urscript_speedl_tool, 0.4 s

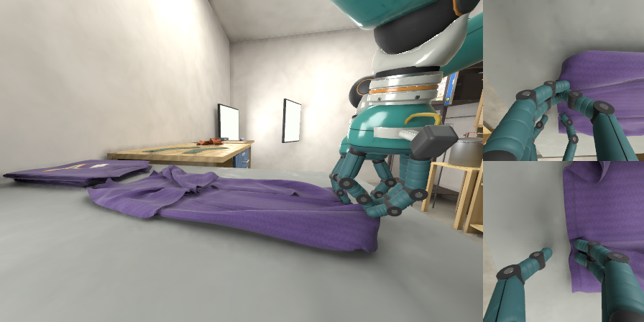R 260 144 340, -9 98 -16, -95 -3 32, 34, tips 0 -26 146, 12 25 147, -12 24 146. L 196 110 228, 6 98 16, -93 0 36, 0, tips 0 2 141, 12 1 142, -12 -7 145. Base. Head -28 10. Camera 168, 0 17 98, 100 0 0

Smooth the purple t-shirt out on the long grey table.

speedl(in_tool([0.002, 0.002, -0.035, 0.00, 0.00, 0.00]), a=5) # right
rq_move(177) # right
set_thumb([0.000, -0.005, 0.000]) # right
set_index([0.000, 0.005, 0.000]) # right
set_middle([0.000, 0.007, 0.000]) # right
speedl(in_tool([-0.018, -0.002, 0.003, 0.04, -0.05, -0.03]), a=5) # left
rq_move(255) # left
set_thumb([0.000, 0.000, 0.000]) # left
set_index([0.000, 0.000, 0.000]) # left
set_middle([0.000, 0.000, 0.000]) # left
set_base([0.000, 0.000, 0.000])
set_head([0.00, 0.00])
